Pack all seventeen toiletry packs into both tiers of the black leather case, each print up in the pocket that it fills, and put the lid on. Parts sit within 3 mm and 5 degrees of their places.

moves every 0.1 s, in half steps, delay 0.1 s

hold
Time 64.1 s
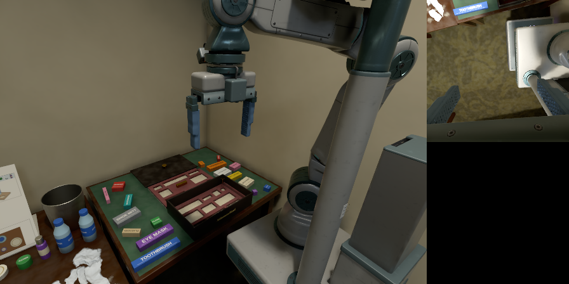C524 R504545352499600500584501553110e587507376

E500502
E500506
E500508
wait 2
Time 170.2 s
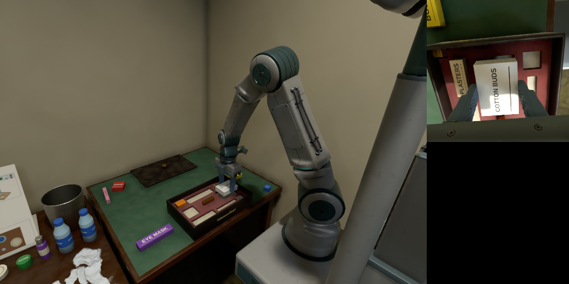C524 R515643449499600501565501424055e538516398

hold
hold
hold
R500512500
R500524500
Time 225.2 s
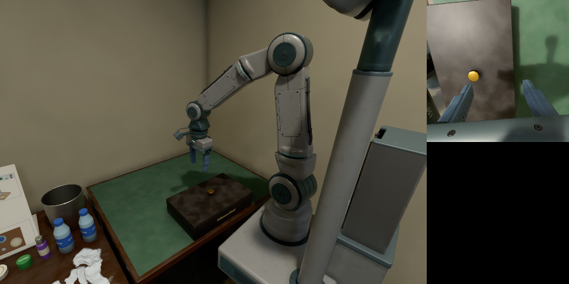C524 R486614443499600500435499576070e548507404

done
